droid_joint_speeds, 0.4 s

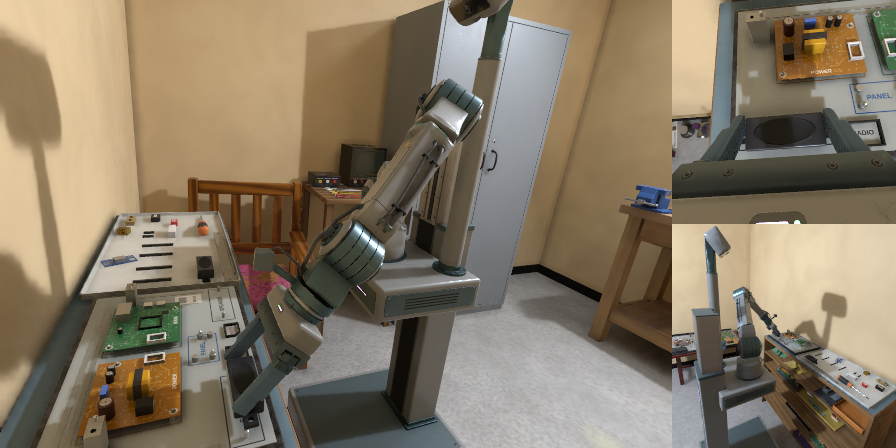R joints -82 48 -39 94 -17 24 -107, 517 458 67, 65 0 -76, 0 -100 1, 87. Torso joints 482. Base. Camera 574 871 417, -38 -88 -30, -93 37 9

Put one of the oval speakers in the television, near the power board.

[0.05, 0.03, 0.05, -0.05, 0.01, 0.01, -0.02, 0.31, 0.000, 0.000, 0.000, 0.000]
